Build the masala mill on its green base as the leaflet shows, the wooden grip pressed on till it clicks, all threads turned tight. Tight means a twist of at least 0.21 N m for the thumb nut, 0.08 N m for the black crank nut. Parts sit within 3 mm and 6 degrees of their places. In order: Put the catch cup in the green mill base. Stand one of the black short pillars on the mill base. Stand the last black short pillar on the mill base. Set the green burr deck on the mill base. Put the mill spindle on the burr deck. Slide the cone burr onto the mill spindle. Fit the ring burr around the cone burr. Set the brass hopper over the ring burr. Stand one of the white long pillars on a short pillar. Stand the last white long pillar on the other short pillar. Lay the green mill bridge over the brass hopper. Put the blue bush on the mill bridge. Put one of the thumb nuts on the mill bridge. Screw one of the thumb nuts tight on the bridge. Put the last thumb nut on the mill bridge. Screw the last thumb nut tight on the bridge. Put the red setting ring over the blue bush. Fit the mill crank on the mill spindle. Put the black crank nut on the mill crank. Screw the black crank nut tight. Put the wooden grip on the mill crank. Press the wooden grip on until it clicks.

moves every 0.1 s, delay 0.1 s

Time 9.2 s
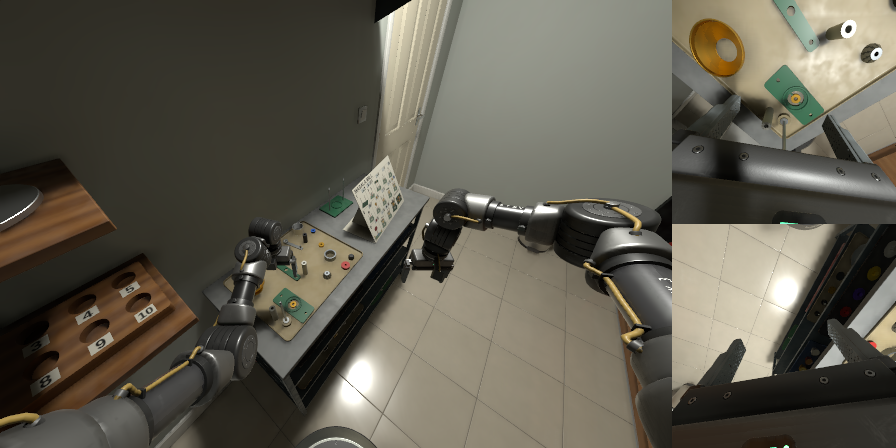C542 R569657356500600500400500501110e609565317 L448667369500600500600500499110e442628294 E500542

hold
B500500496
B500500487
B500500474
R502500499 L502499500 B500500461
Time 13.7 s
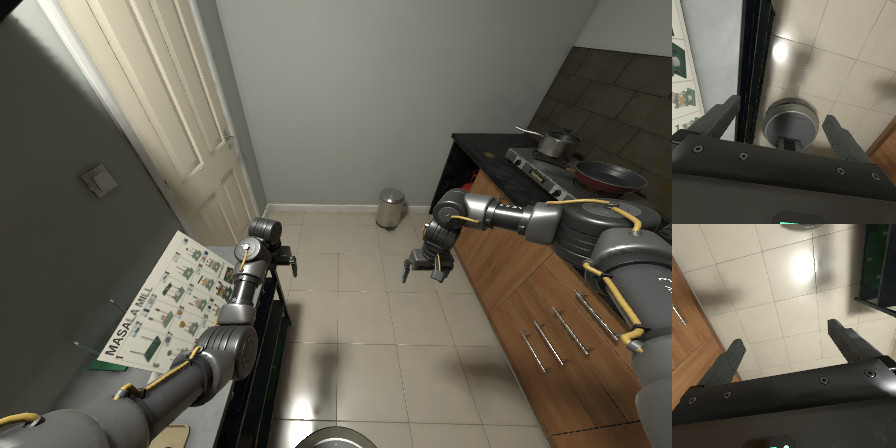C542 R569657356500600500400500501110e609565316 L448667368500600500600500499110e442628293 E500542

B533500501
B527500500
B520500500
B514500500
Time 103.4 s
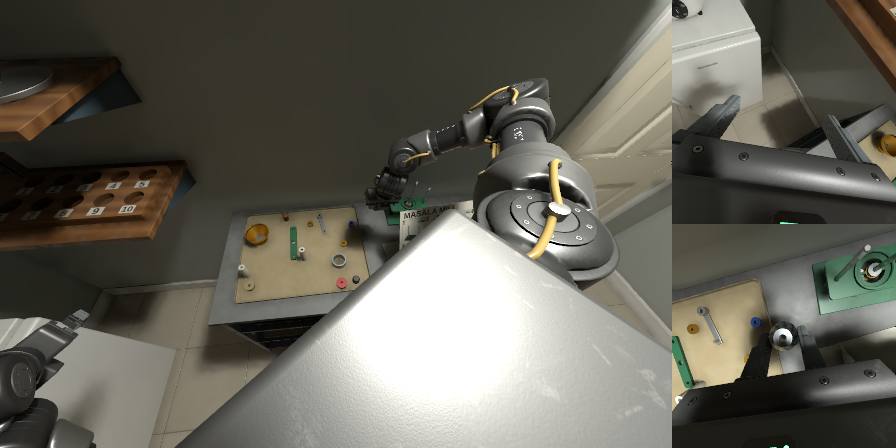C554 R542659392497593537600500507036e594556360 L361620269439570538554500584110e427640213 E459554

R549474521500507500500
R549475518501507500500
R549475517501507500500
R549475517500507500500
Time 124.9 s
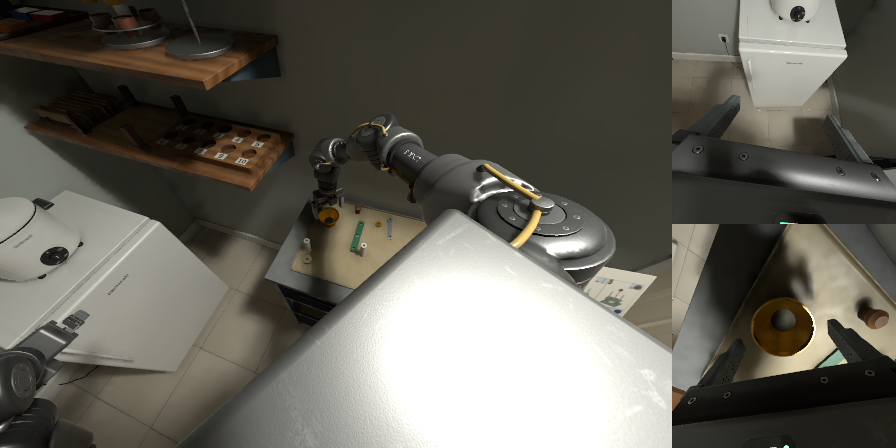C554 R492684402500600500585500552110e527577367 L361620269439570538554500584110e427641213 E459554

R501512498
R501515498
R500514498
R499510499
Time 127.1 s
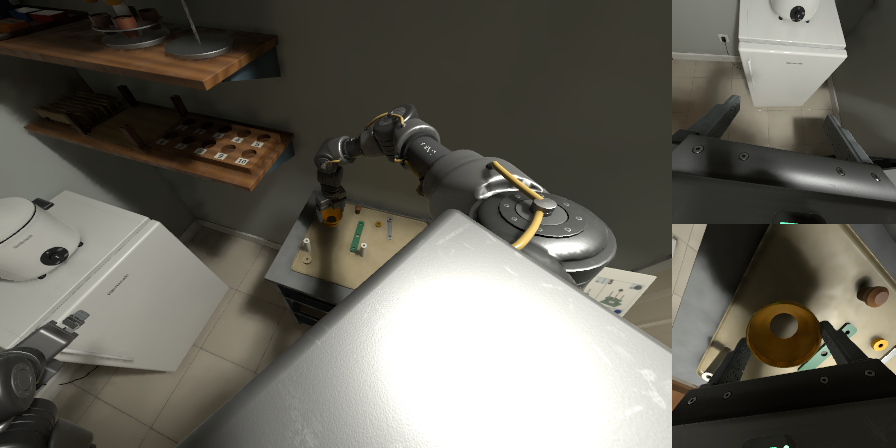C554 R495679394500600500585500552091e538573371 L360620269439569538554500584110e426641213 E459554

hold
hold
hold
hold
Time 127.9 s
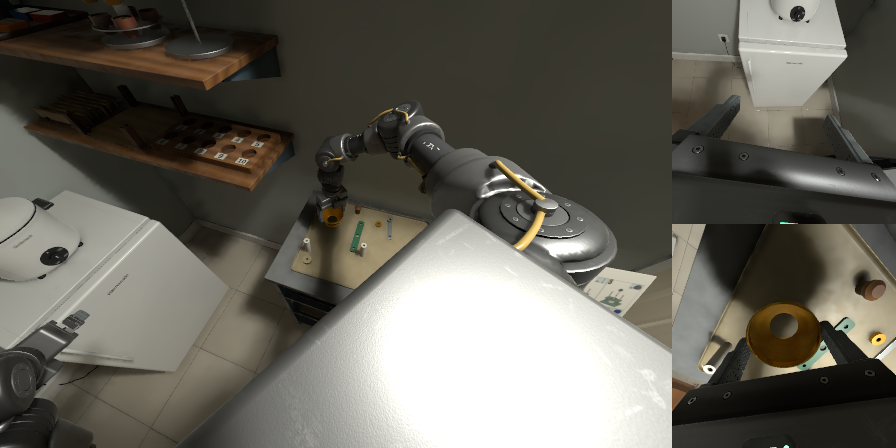C554 R495678393500600500585500552091e539572371 L361620269439570538554500584110e427641213 E459554

R502499500 L501500501 B500500457
B500500443
R504499500 B500500435
L502499501 B500500434
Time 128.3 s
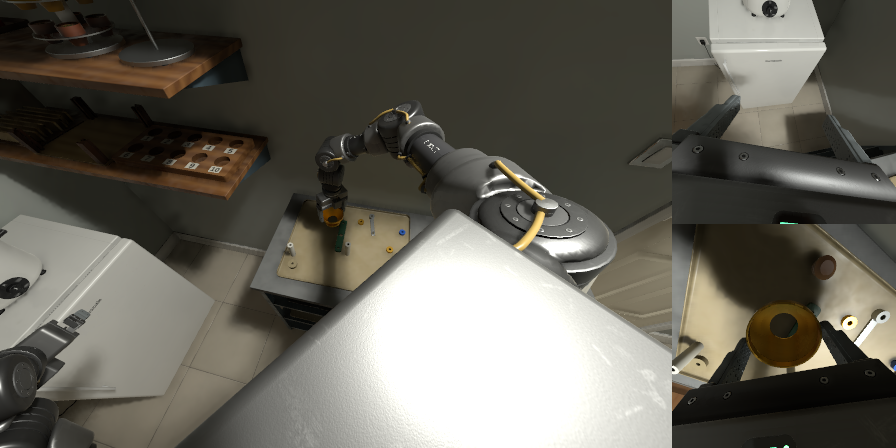C554 R496679393500600500585500552091e535572371 L361620269439570538554500584110e427640210 E459554

B500500438
R499498499 B500500447
B500500460
R498499499 L499500498 B500500478
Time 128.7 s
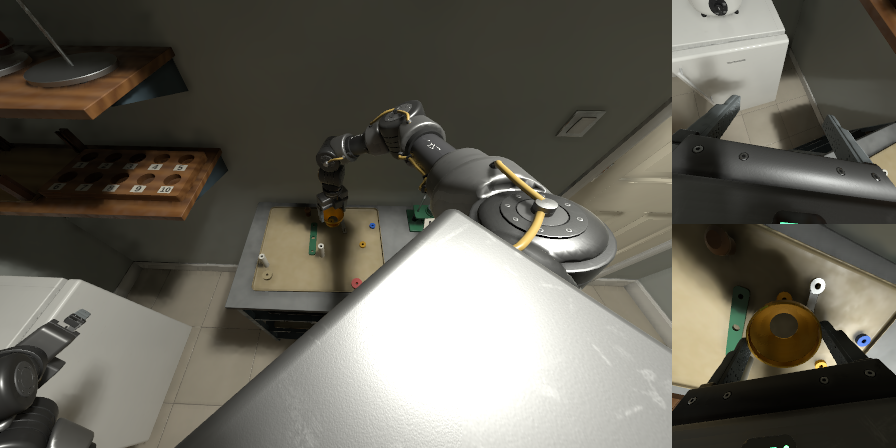C554 R496679393500600500585500552091e539572371 L361620270439570538554501584110e426640213 E459554

L499500498
R497498499 L498500497
hold
hold
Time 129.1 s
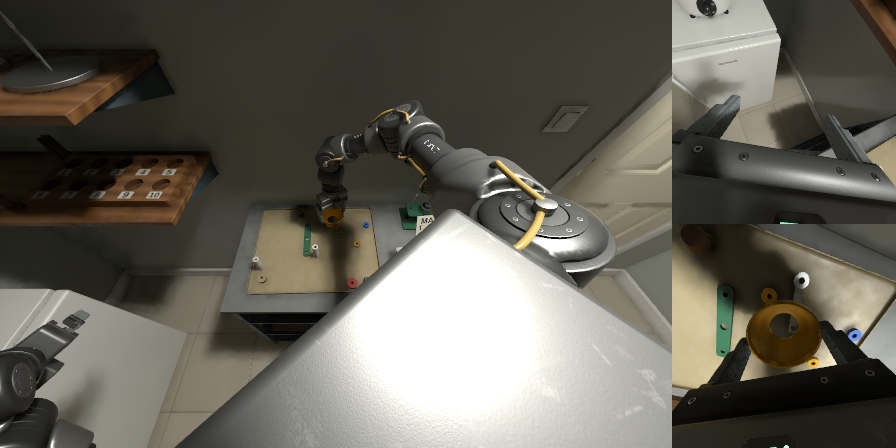C554 R496678393500600500585500552091e539572371 L361620269439570538554500584110e427640213 E459554

hold
hold
hold
hold
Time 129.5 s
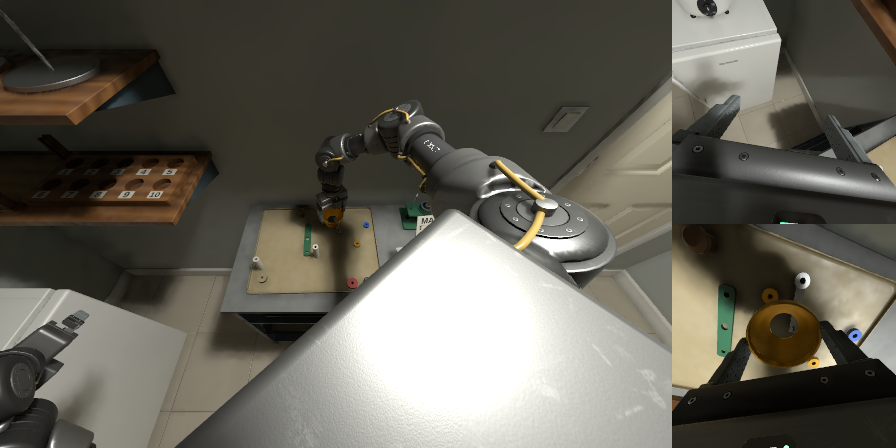C554 R495678393500600500585500552091e539572370 L360620269439570538554500584110e426641213 E459554

R499499499
hold
R500499500
R501495500
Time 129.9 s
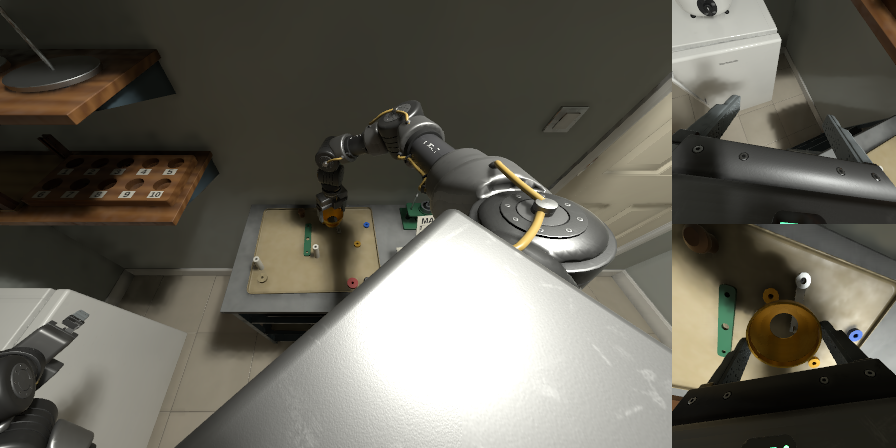C554 R495679393500600500585500552091e539572371 L361620269439570538554500584110e427641213 E459554

R501489500
R503478500500502500500
R509466500500505500500
R520458502500509500500
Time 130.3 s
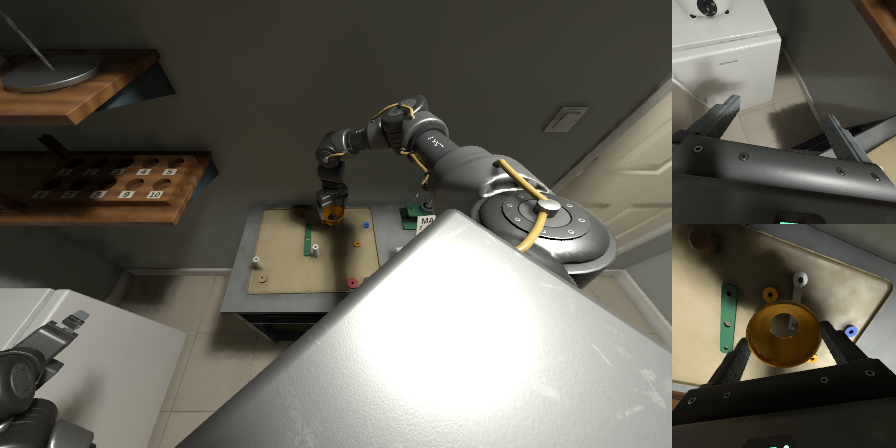C554 R497671393500600500587500550091e543567372 L361620269439570538554500584110e427641213 E459554

R533458503500515500500
R543462505500520500500
R548466506500523500500
R550469506500524500500
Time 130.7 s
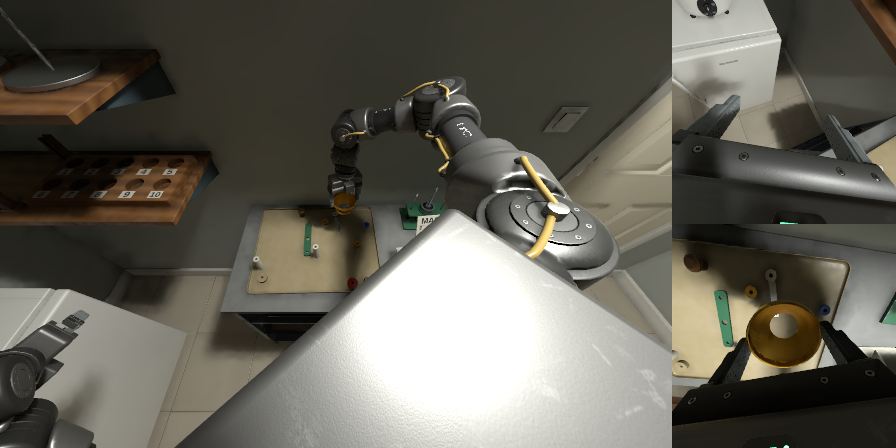C554 R514654396500600500597500523091e560559372 L360620269439570538554500584110e427641213 E459554

R550471505499524500500
R551473506500525500500
R553475506500525500500
R554478506500525500500
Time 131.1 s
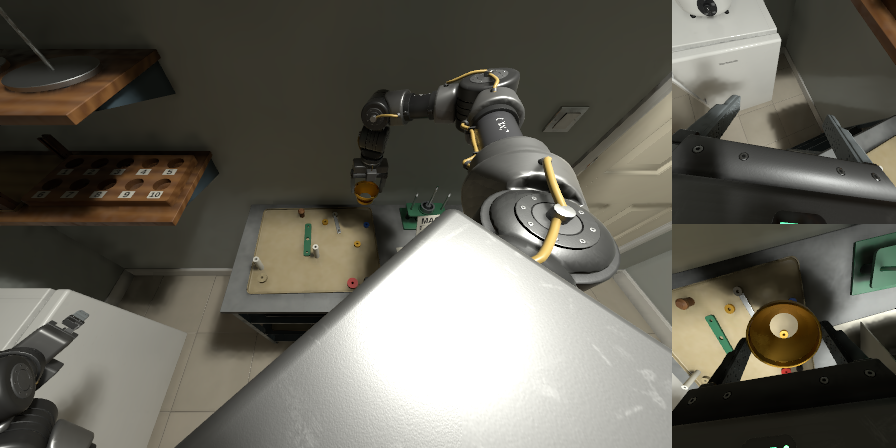C554 R532645398500600500600500493091e580554367 L361620269439570538554500584110e427641213 E459554

R556481506500525500500
R556485507500525500500
R558487506500525499500
R557489506500525499500
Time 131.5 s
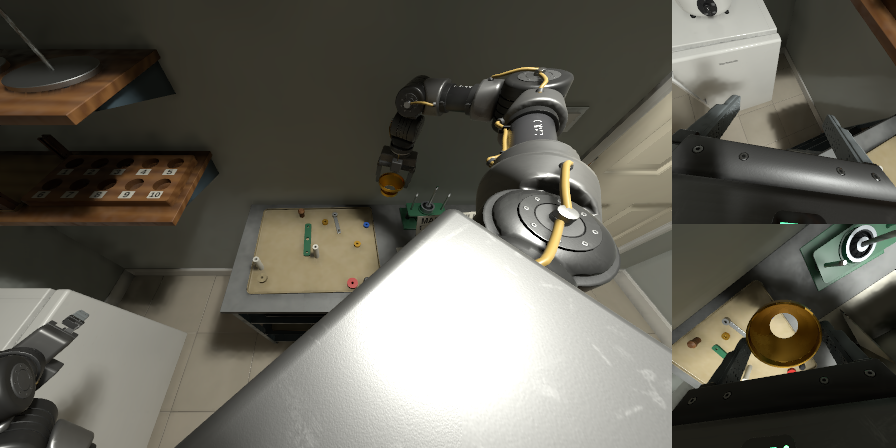C554 R554639400500600500591500460091e595552359 L360620269439570538554500584110e427641213 E459554

R557491506500525499500
R557494507500524500500
R558495507500524500500
R555496506500523500500
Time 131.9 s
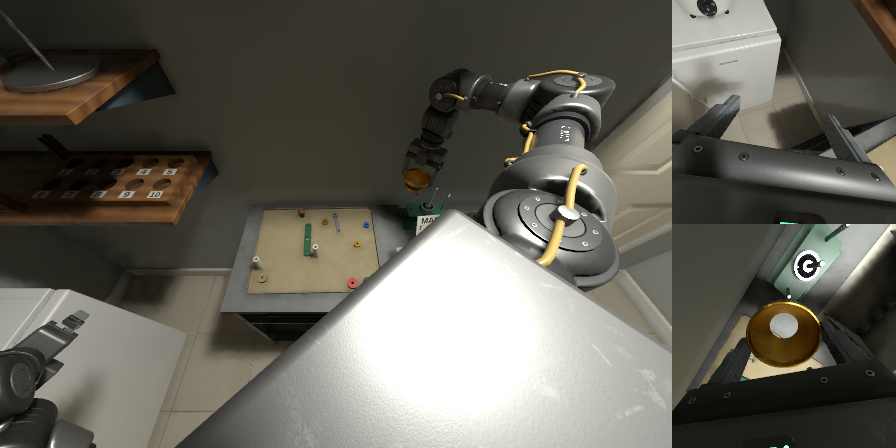C554 R577637403500600500573500431091e605551352 L360620269439570538554500584110e427641213 E459554

R550497505500522500500
R540499504500517499500
R527499503500511499500
R514499502501506499500
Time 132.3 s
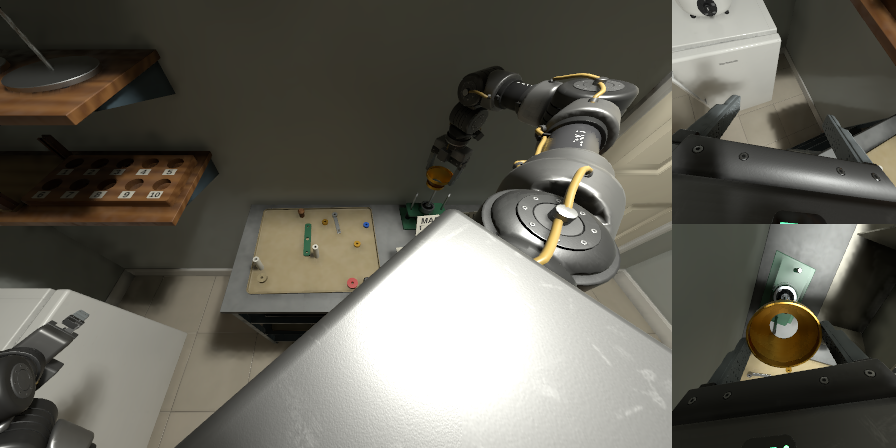C554 R594637405500600499554500416091e608551349 L360620269439569538554500584110e426641213 E459554

R505498501
hold
hold
hold
hold
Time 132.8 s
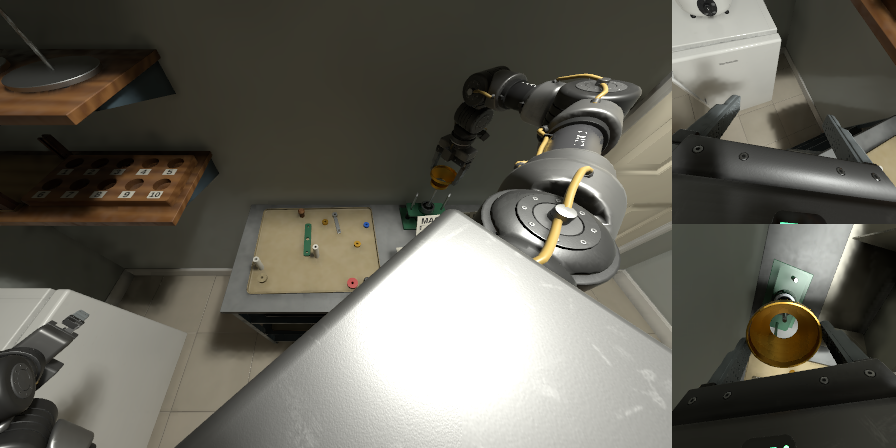C554 R596636405500600500552500415091e609551349 L360620269439570538554500584110e426641213 E459554

hold
hold
hold
R499498499
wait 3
R500502499
R500507499499500501500
R499514499
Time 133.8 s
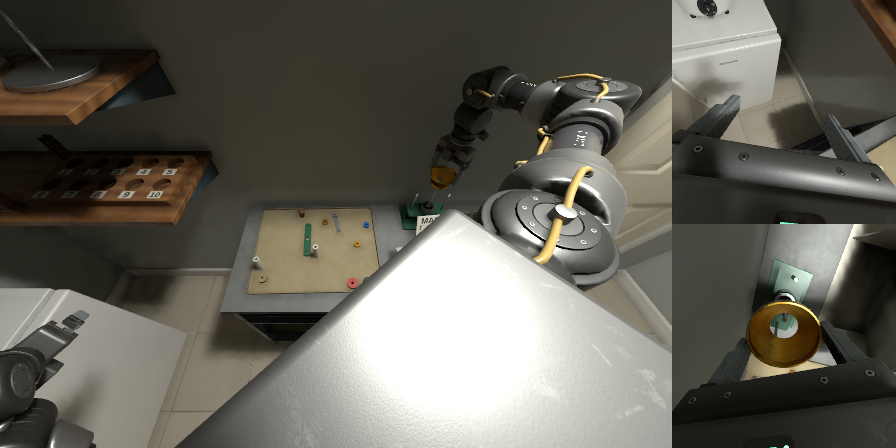C554 R595637405500600500552500415091e609552349 L360620269439570538554500584110e427641213 E459554

R500520500
R499528500
R500535500
R500539499e490507508
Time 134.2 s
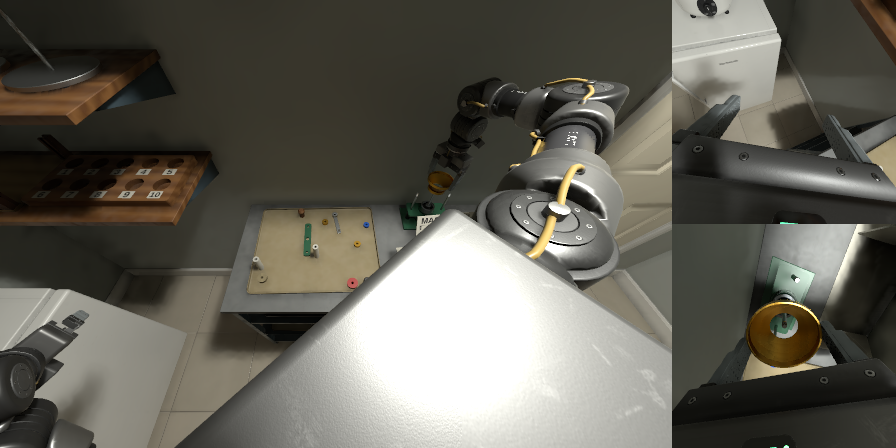C554 R595647405499600499552500415091e606554351 L360620269439570538554500584110e427641213 E459554

R500538499
R499533500
R500528499
R500519499
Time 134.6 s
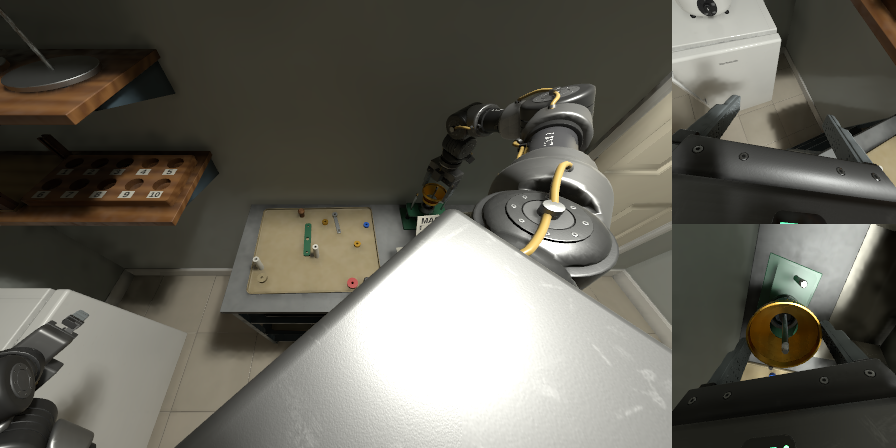C554 R595662405499600499552500415091e601558354 L360620269439570538554500584110e427640213 E459554

R500513499
R500508499
R500507499
R500506500
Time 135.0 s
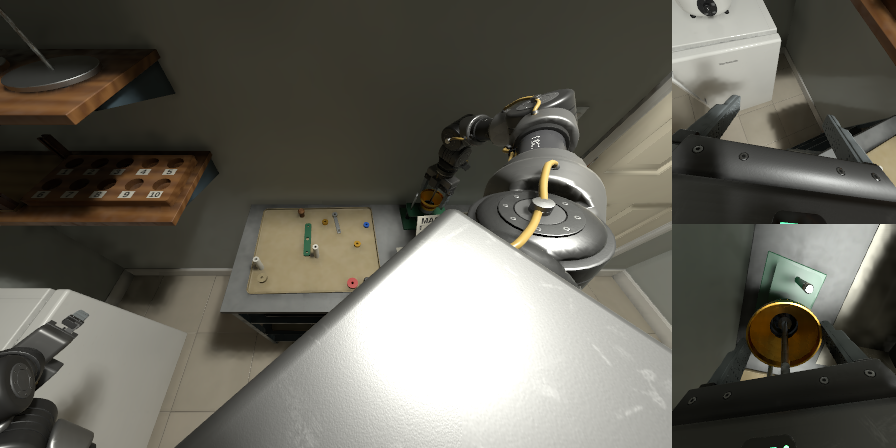C554 R595667405499600499552500415091e599560356 L360619269439570538554500584110e426640213 E459554

R500505500
hold
hold
hold
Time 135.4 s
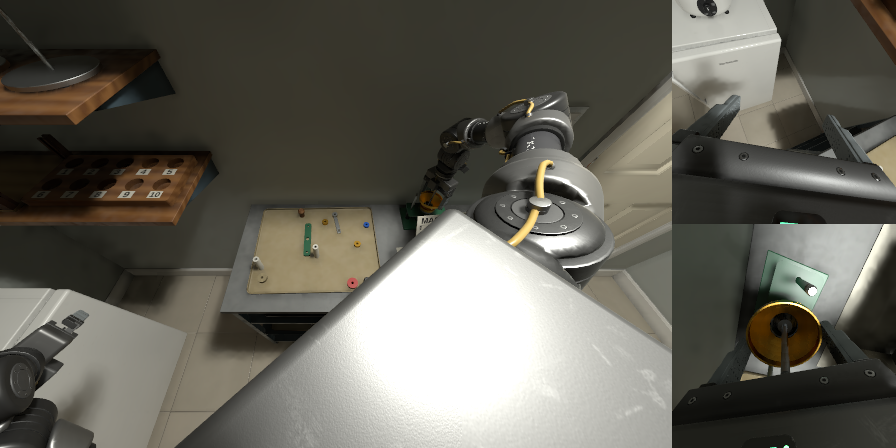C554 R595669405500600500552500415091e599561356 L361620269439570538554500584110e427640213 E459554

R500500500500500500513
hold
hold
hold
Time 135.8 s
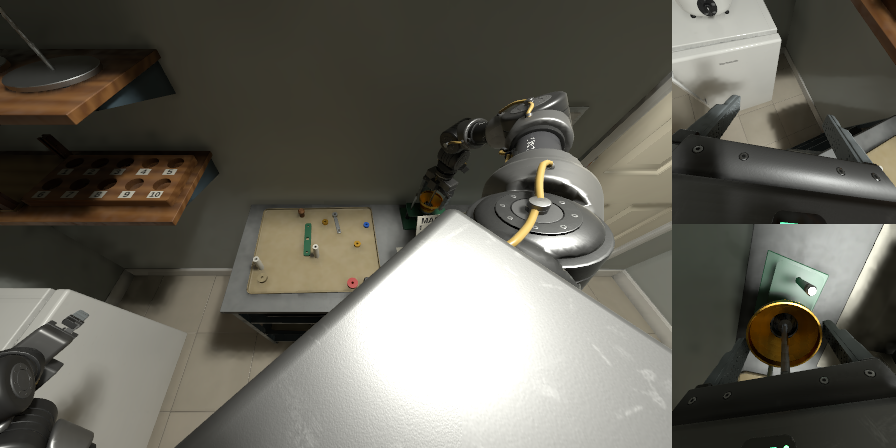C554 R595669405500600500552500415104e599561356 L361620269439570538554500584110e427640213 E459554

hold
hold
R499497499
R499491499
R492485497500500500497
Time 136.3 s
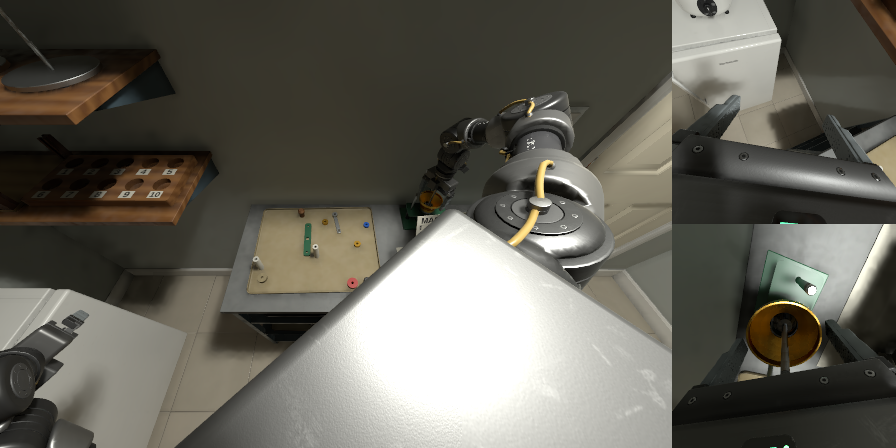C554 R595668405499600500552500415104e600560356 L360620269439570538554500584110e427640213 E459554

R479482493
R464486487500500500494
R453494483
R447502481500500500496
